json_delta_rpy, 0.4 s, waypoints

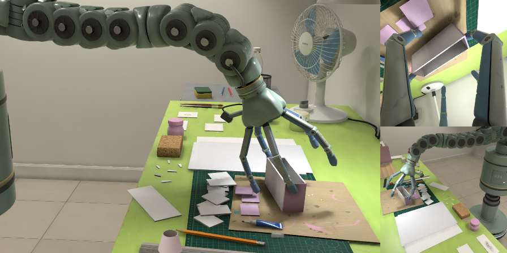R 525 -637 73, 39 -30 -87, 70 -52 50, 169, tips 0 -91 191, 79 -26 190, 53 73 191, -53 73 191, -79 -26 190. Camera -274 -1178 455, 64 71 -29, 74 -67 2

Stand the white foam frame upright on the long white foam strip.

{"arm": {"position": {"x": -10.1, "y": 7.0, "z": 30.3}, "rotation": {"roll": 0.2, "pitch": 0.0, "yaw": 0.8}, "thumb": {"thumb_x": 0.0, "thumb_y": -0.1, "thumb_z": 0.0}, "index": {"index_x": -22.6, "index_y": 6.9, "index_z": 1.9}, "middle": {"middle_x": 0.3, "middle_y": 0.2, "middle_z": -0.1}, "ring": {"ring_x": -0.3, "ring_y": 0.1, "ring_z": -0.1}, "little": {"little_x": 22.6, "little_y": 6.9, "little_z": 1.9}}}
